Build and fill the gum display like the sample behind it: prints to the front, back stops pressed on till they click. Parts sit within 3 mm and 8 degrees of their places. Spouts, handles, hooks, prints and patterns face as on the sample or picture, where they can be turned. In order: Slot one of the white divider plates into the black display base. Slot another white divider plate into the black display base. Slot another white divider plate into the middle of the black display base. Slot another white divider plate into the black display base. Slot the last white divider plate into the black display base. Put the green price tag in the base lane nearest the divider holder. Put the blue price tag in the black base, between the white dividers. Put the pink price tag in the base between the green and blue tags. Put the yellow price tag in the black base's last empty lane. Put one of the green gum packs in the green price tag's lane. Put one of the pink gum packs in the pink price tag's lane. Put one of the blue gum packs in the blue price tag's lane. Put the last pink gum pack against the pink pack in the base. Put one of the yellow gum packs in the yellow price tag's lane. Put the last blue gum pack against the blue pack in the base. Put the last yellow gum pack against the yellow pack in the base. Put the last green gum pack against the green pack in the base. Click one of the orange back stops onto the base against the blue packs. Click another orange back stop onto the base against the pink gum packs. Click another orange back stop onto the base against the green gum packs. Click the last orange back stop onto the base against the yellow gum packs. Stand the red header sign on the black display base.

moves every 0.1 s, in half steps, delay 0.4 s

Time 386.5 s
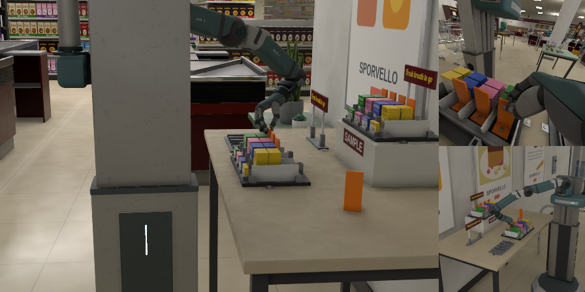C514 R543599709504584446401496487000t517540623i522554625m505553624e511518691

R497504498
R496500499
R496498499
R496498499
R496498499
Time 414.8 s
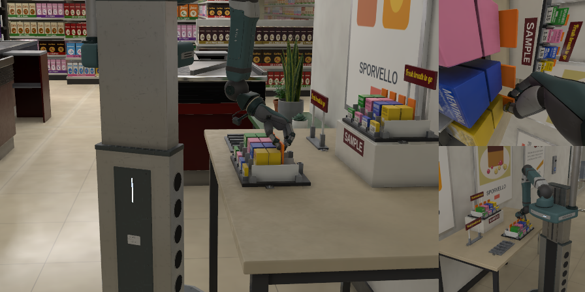C514 R548600654511566426598504518000t515540624i521555625m504554625e515473685

Ri500506500m501506500
Rt500497500i499502500m501503500
R499494502
R499472502
R499444502
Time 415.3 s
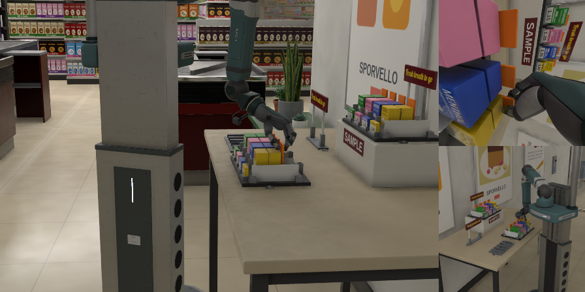C514 R548600654511566426598504518013t515533624i522562625m503561625e515473685

R502416501
R509404508503500499500
R536418529512498496500
R561442553522498493500
R574462569526498493500
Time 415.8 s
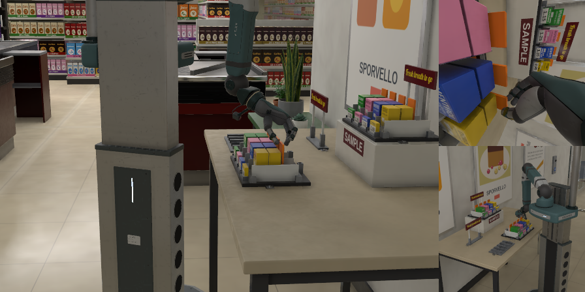C514 R548589655511566426598504519016t515531624i521562625m504563625e511462688

R577470575526498493500
R576476581528498494500
R572480586528498494500
R569484591527498496500
R564486595527498499500
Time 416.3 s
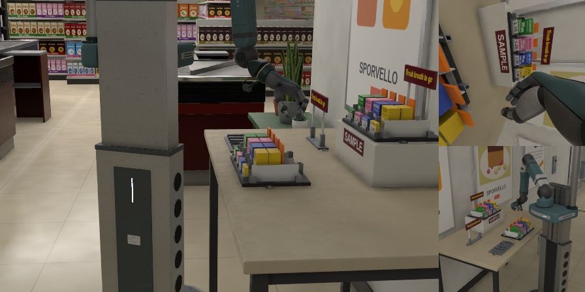C514 R561575667515576437598497520016t515531624i521562625m504563625e507447702

R561486600527500499500
R555486601527500499500
R549490603526500501500
R547492606525500502500
R542492607525500502500
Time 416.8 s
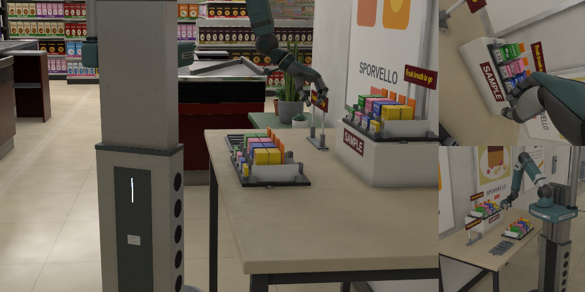C514 R579571690518589458598489519016t515531624i521562625m504563625e509444715

R537492611524500504500
R531494612523502506500
R527496611523502506500
R521498613523502506500
R517498615522502507500
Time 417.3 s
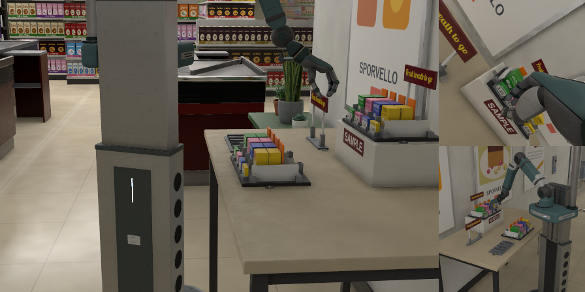C514 R591568718516596479598487515016t515531624i521562625m504563625e512444726

R513500614521502509500
R508502614519502508500
R502506612519502508500
R500508605516502508500
R496512582513502506500
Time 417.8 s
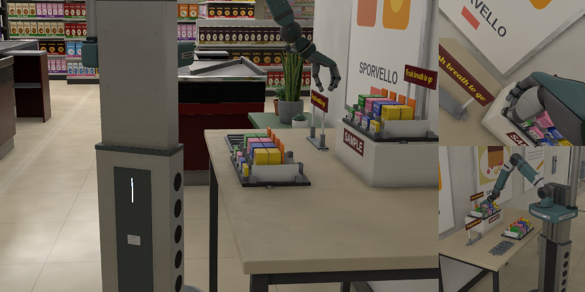C514 R597568748510600499599490511016t515531624i521562625m504563625e513446738

R495514554509502504500
R497508527
R499504509
hold
hold
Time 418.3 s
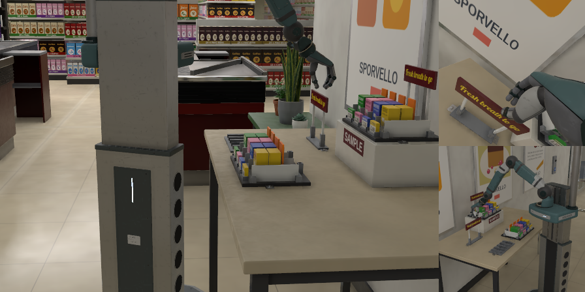C514 R597570773503599513600496508016t515531624i521562625m504563625e515450748

hold
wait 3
R501518498t500499500i500501500m500501500
R501538498499500502500
R501544498
R500538500
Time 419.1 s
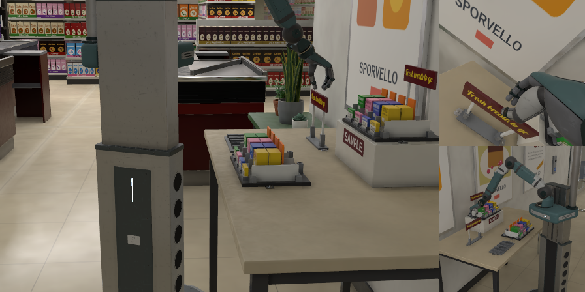C514 R597571775503599514600496508016t515531624i521562625m504563625e515450748

R500524500
R500508500
hold
hold
Rt500504500i500497500m500495500
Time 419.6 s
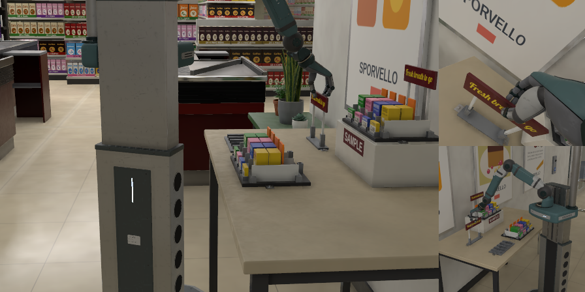C514 R597580775502599514600497508018t515531624i521563625m504564625e519456749

hold
Rt500504500i500497500m500495500
Rt500504500i500496500m500495500
Rt500504500m500495500
Ri500496500m500495500
Rt500499500i500496500m501500500
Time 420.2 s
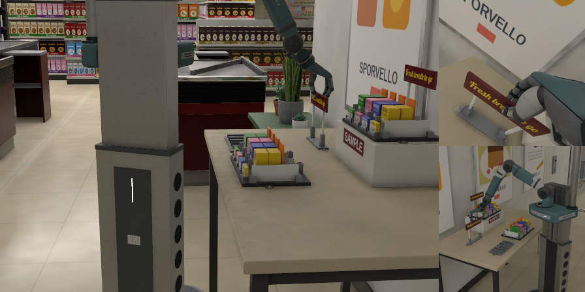C514 R597580775502599514600497508011t516534624i521560625m504559625e519456749

Ri500496500m500501499
Ri500496500
Rt500506498i500499499m500497499
Rt500511497i500497498m500495499
Rt501515495i500495497m500494498
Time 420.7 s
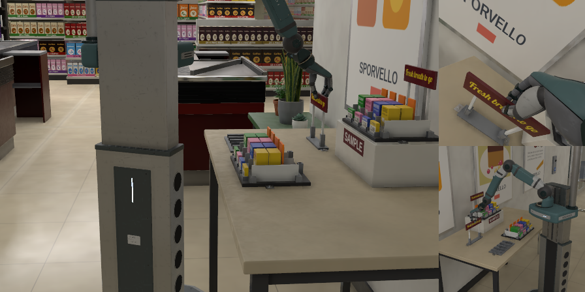C514 R597580775502599514600497508007t515534625i521555625m504556625e519456749

Rt501513496i499493497
hold
R500490500m501495498
R500474500
R500462500
R500456500
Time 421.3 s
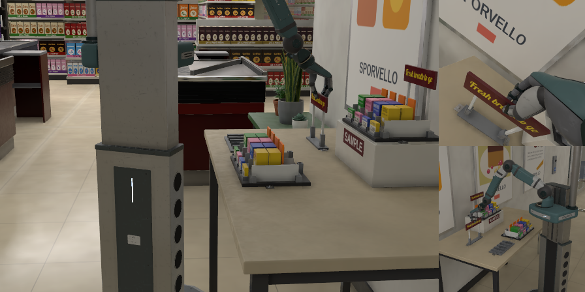C514 R597580775502599514600497508003t515537624i520555625m503555625e519456749

R497450501
R496440499
R494438498
R492446497
R495462497
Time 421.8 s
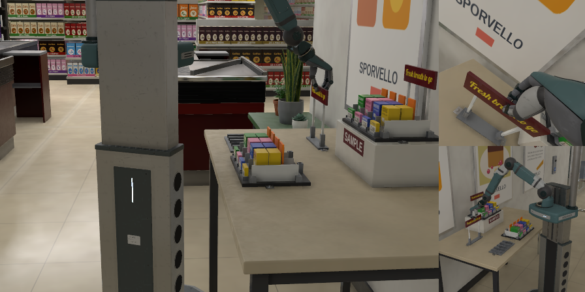C514 R597571775502599514600497508003t515537624i520555625m504555625e515450748

hold
R500498500
hold
hold
B498500500
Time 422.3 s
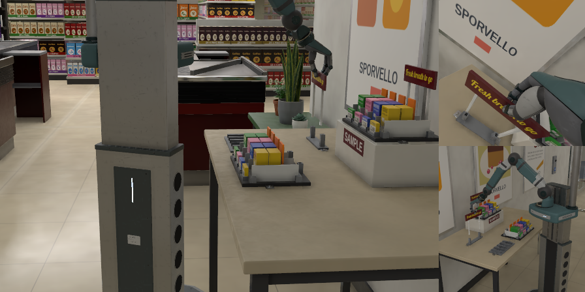C514 R595559774502599514600497508003t515537624i520555625m504555625e509443747

B491500500
B481500501
B470500502
B461500502
B453500503
